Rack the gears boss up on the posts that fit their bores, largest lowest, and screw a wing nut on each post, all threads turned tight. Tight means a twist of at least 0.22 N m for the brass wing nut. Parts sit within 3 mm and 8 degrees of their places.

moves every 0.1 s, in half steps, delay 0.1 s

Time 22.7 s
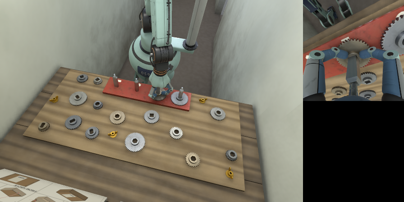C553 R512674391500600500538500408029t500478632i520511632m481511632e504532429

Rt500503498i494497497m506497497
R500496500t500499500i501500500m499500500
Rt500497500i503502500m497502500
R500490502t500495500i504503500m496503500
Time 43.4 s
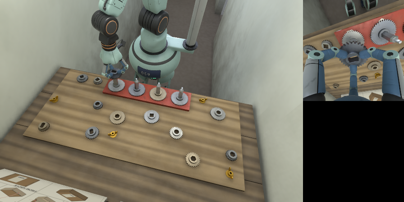C553 R458653404500600500548500412029t500477632i520511632m482511631e499526448

R500532500
R502542500
R500550500
R500552500
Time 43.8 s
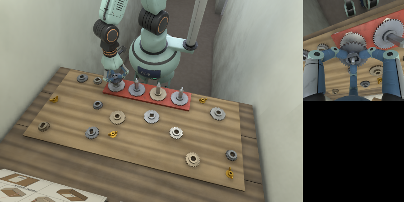C553 R458663404500600500548500412029t500477632i520511632m481511631e493529441

R502546500
R502528502
hold
hold
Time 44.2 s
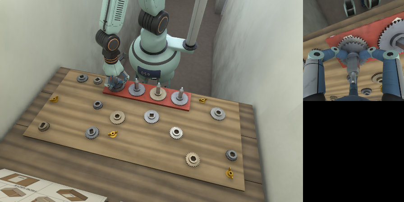C553 R458669404500600500548500412029t500477632i520511632m481511631e490531436

hold
R500500500t500507496i489494494m510494494
R500498500t500500501i499500500m501500500
R500496500t500498500i502501500m498501500
R500492500t500496500i503502500m497502500
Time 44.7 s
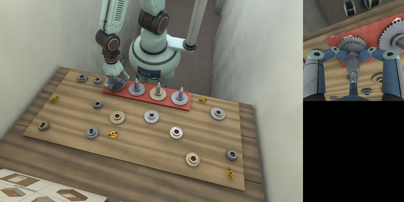C553 R458669404500600500548500412032t500476632i521512632m480512632e490531436

R500474500t500492501i506503500m493504500
R500450500t500493500i506503500m493504500
R501424494t500496500i504502500m495503500
R502410484m498501500
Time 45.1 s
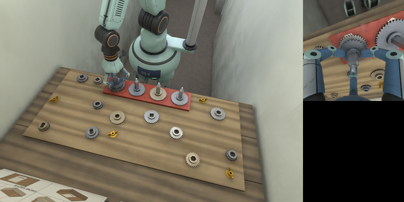C553 R458659403500600500548500412046t500468632i527515632m474515632e496527444

R506428464500498500500t500501500
R507460440500496500500
R508496410500492500500
R510526388500490500500
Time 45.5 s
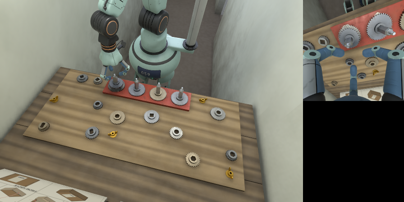C553 R459648394500600500550500413046t500469632i527515632m473515632e497527444

R513546383500488500500
R515556385500488500500
R514560393498490500500
R510560409498492500500
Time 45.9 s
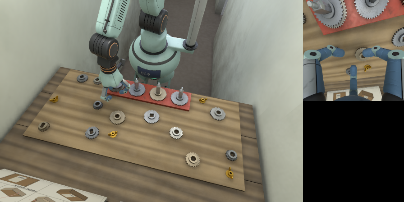C553 R463660366500600501557501418046t500469632i527515632m473515632e490536423

R507558440
R503550472
R501530492
hold
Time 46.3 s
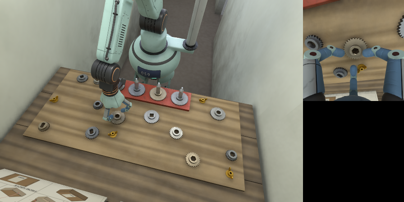C553 R463670358500600501559501419046t500469632i527515632m473515632e487543414

hold
R500500500
R500502498
R502516496
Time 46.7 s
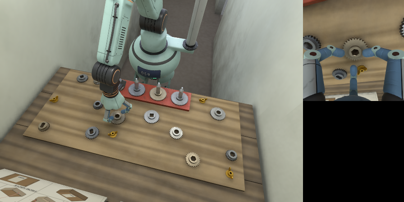C553 R463671358500600500559500419046t500469632i527515632m473515632e487543413

R504530496t500503500i496498500m504498500
R504534498
R502530500
R500518500498500498500t500505500i496498500m504498500
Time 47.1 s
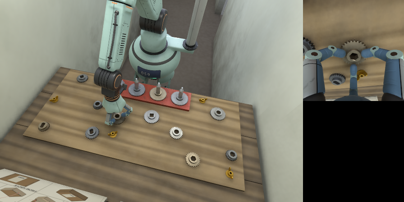C553 R464677358500600500559501419039t500472632i523514632m477514632e486546410

Ri496498500m504498500
R498500500500500500500t500504500i496498500m504498500
Rt500503500i501500500m504498500
Rt500501499i497498498m503498498
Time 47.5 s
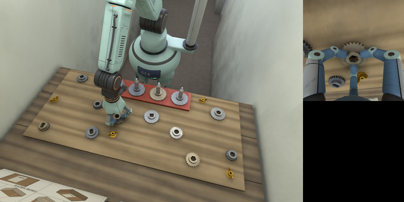C553 R464677358500600500559500419032t500476633i522513633m480512633e485546409

Rt500507496i489493493m510494493
Rt500510494i484490490m514491490
Rt500509495i485491491m513492491
R500496500t500510495m514492492
R502480504
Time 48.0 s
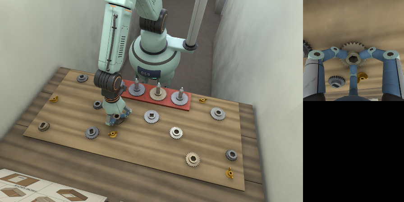C553 R464678358500600500559500419029t500477632i519512631m481511631e485546409

R507460511
R519440532500502500500
R530428556t500511493i485491490m515492490
R538424573500504500500t500513492i483490489m517491488
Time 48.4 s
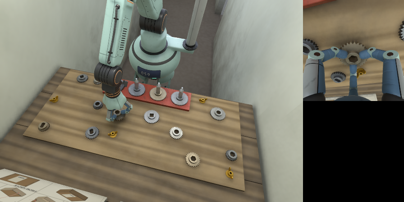C553 R467668362500600500558500419029t500477632i520511632m481510632e490538420

R541428583500506500500t500514491i481489487m519490486
R543432585500506500500t500515491i481488486m520490486
R547436588502506498500
R548456590502506498500
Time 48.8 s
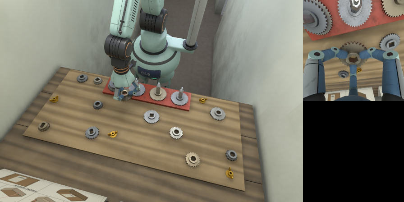C553 R476653380500600499555499417029t500477632i519512632m481510632e499528443

R545480585
R533500566502504500500
R521510543
R512510519
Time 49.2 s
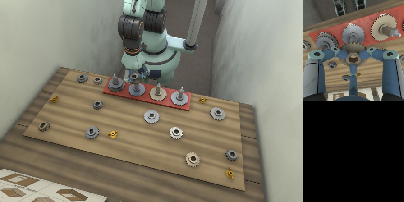C553 R485650396499600500552500415029t500477632i519512632m481510632e503525456

hold
hold
hold
R500512500500496498500
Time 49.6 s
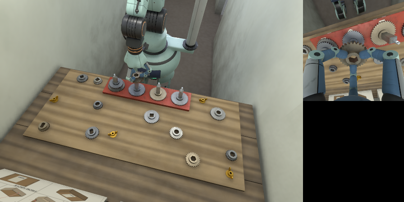C553 R485651397500600500552500415029t500477632i519512632m481510632e503525456

R500526500500494498500
R500532500500496500500
R500534500
R500540502
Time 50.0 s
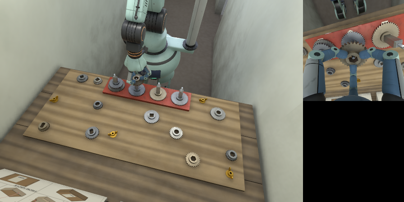C553 R485657397500600500555500416029t500477632i519512632m481510632e501526450

R500548500
R500550500
R500548500
R502528500
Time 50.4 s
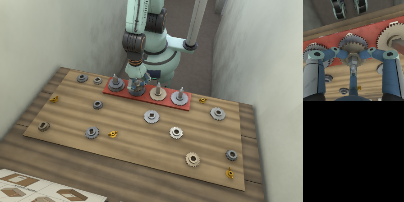C553 R485668397500600500555500416029t500477632i519512632m481510632e498529438

hold
hold
R500500500t500511493i485490490m516492490
R500498500t500504498i495496497m506497497
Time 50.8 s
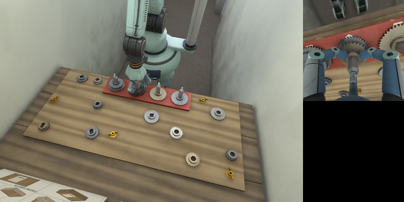C553 R485669397500600500555500416029t500477632i519512632m481510632e497529437

R500496500t500499500i501500500m499500500
R500492500t500497500i502502500m497501500
R500472500t500495500i504503500m496502500
R500448500t500493500i506504500m493504500
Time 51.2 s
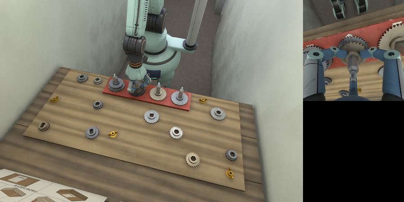C553 R485666397500600500555500416035t500474632i522513632m478512632e498528440

R502422496500498500500t500495500i505503500
R505410489500496500500i503501500m497503500
R513424469500490500500
R524454450500480500500
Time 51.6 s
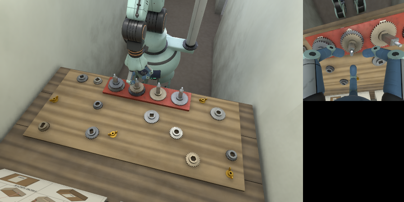C553 R487648393500600499559499419046t500469632i526515632m474515632e502525455

R534494425502468500500
R545524406502456500500
R547546399500452500500
R547558403498452498500
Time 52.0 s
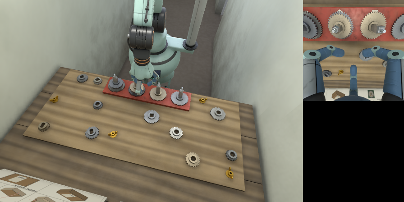C553 R497654373500600501581501442046t500469632i527515632m474515632e500529438

R542564412498460498500
R537566424498468500500
R524560450498482500500
R510550479498492500500
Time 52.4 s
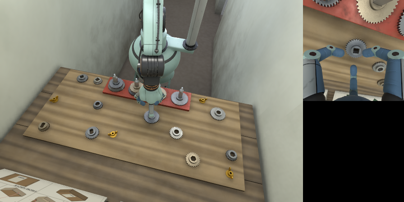C553 R503667360500600501591501459046t500469632i527515632m474515632e501538418

R500528496
R500510500
hold
hold
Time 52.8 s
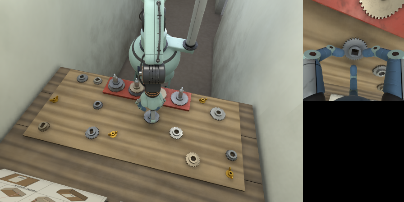C553 R503670359500600500592500460046t500469632i527515632m474515632e502539416

R502516500
R504532498t500504500i496498500m504498500
R504536498
R502532500i496498500m504498500
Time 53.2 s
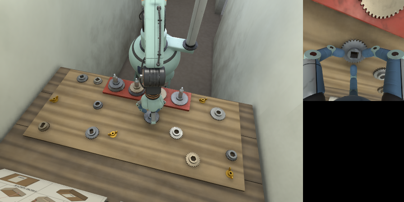C553 R504676359500600500591500460039t500472632i524514632m477514632e502542412

R500518500t500505500i496498500m504497500
Ri496498500m504497500
Ri496498500m504497500
Rt500503500i501500500m501499500
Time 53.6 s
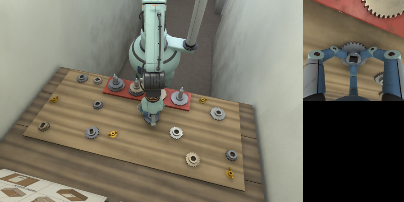C553 R504677359500600500591500460032t500476632i521512633m479512633e502543410

Rt500504498i493496496m507496496
R500502500t500510494i485491490m515492490
Rt500511492i482489487m518490487
Rt500511493i483490488
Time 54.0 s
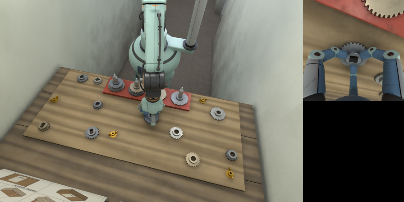C553 R504678359500600500591500460029t500477631i520511631m481511631e502543410

R500496502
R500476504t500512493
R503450510500502500500i482490488m517491488
R509424531500504500500t500513492i481489487m518490487
R512406554500508500500i481489486m519490486
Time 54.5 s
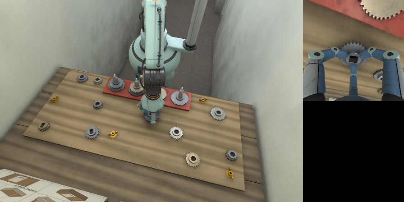C553 R504671361500600500591500459029t500477632i520511632m481510632e502537419

R516400570500510500500
R519408581500514498500
R522436591500516498500
R524468595502516500500
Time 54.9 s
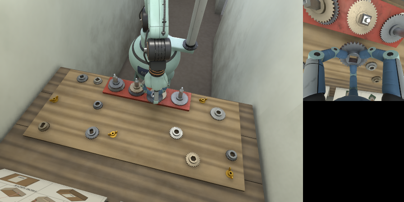C553 R508651376500600499587499451029t500477632i520511632m481510631e502527444

R520496579502512500500
R514512554502508498500
R507510525
hold
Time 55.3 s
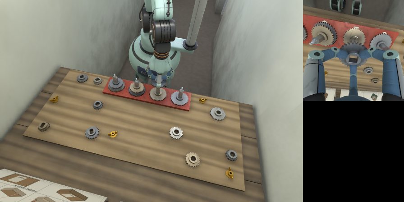C553 R512650391500600500583499444029t500477632i520511632m481510631e501525453

R500500502
hold
R500502500
R500512498
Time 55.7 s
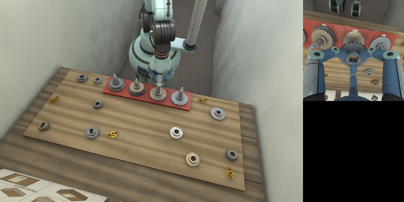C553 R512650391501600500583499444029t500477632i520511632m481510631e501525452

R500524498500498502500
R500532498
R502534498
R500542500
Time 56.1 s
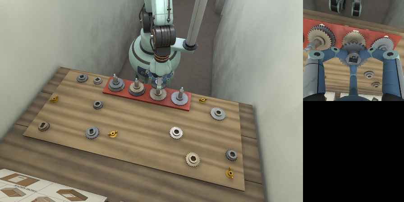C553 R512657391500600500583500445029t500477632i520511632m481510631e502527446

R500550500
R500552500
R500546500
R500526502
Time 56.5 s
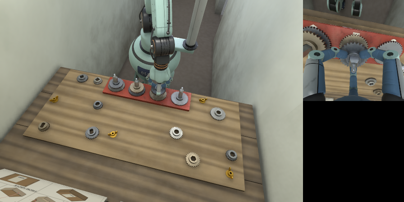C553 R512667391500600500583500445029t500477632i520511632m481510631e503530434

R500508502
hold
hold
Rt500507496i490494494m510495494
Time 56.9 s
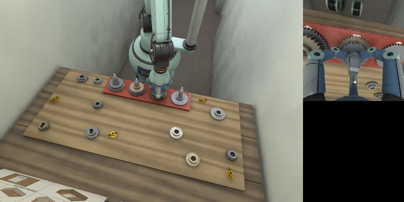C553 R512669391500600500583500445030t500477631i520512632m481511632e503530434

R500500500t500500499i499500500m501500500
R500498500t500498500i502501500m498501500
R500492500t500496500i503502500m497502500
R502474500t500493501i506503500m493504500
R502450500i506503500
R506422499i504502501
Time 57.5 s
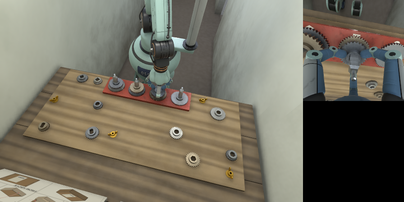C553 R512665391500600500583500445040t500471632i524514632m476513632e503528440

R515406496
R536426488
R559456476
R589480463
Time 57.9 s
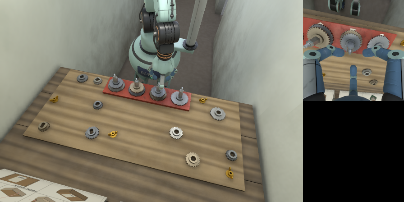C553 R520648388499600500583500445046t500469633i527516633m473515632e501526450

R611494456
R622500455500500498500
R622506455
R620520455
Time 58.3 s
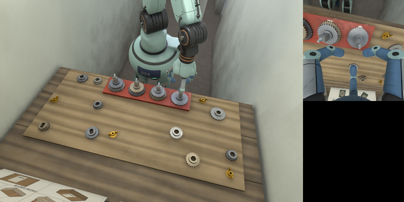C553 R542647380499600500583501445046t500469633i527516633m473515632e509529437

R617536457
R617548457
R613554456
R603558461498502498500
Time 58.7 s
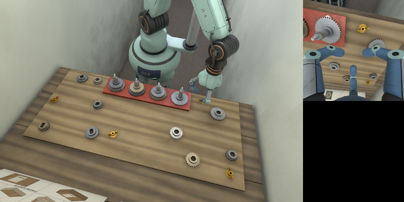C553 R570657370499600500583501445046t500469633i527516633m473515632e525539421

R588558465
R559556476
R527550489
R508530497
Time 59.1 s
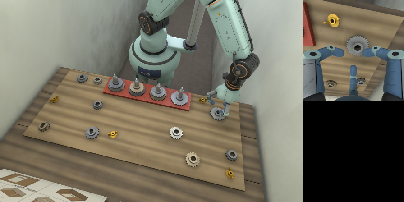C553 R583667365499600500583501444046t500469633i527516633m473515632e536548412

hold
R498502500500500498500
hold
hold
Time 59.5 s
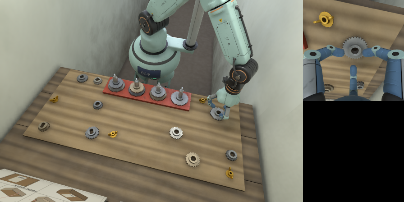C553 R583670365500600500583500444046t500469633i527516633m473515632e536549412

R504518502
R508534505t500504500i495497500m504498501
R508538503
R504530500m504498500
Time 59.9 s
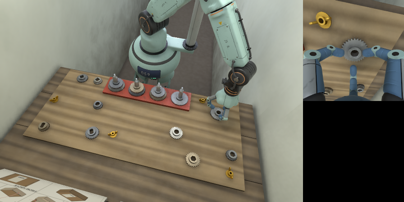C553 R584675365500600500583500444040t500471633i524514633m475514633e539551410

R500518500t500505500i495497500m505498500
Rt500505500i495497500m505497500
Ri499500500
Rt500498500m502499500
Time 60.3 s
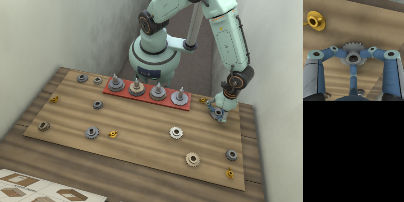C553 R584678365500600500583500444032t500476633i521512633m480512633e539552409

Rt500504497i492495495m508496495
Rt500511493i483490489m515491489
Ri483490489m515491489
Rt500510495i486492491m513493491
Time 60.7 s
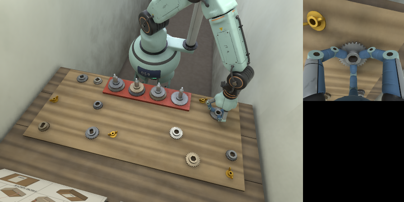C553 R584678365500600500583500444029t500476632i519511632m481511632e539553409

R500496500
R494478503
R485458506
R460442518
R432432529t500511493i484490489m515492490
